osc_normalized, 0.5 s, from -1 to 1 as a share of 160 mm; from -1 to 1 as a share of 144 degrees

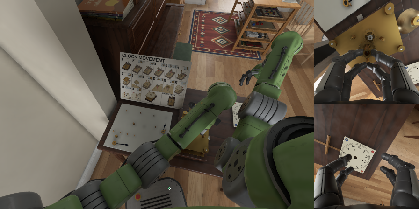R 461 -594 204, 0 0 -100, 100 0 0, 69, tips 18 -43 146, 18 43 147, -18 43 147, -18 -43 147. L 324 -275 156, 0 0 -100, 58 -82 0, 13, tips 18 15 146, 18 -14 146, -18 -4 146, -18 6 146. Base. Camera 103 -19 751, 55 -12 -82, -21 -98 0

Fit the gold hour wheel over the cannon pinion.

[0.000, 0.000, 0.000, 0.000, 0.000, 0.000, -0.10, 0.000, 0.000, 0.000, 0.000, 0.000, 0.000, 0.000, 0.000, 0.000, 0.000, 0.000, 0.000, 0.010, 0.001, -0.007, 0.000, 0.000, 0.000, 1.00, 0.000, 0.000, 0.000, 0.000, 0.000, 0.000, 0.000, 0.000, 0.000, 0.000, 0.000, 0.000, 0.000, 0.000, 0.000]
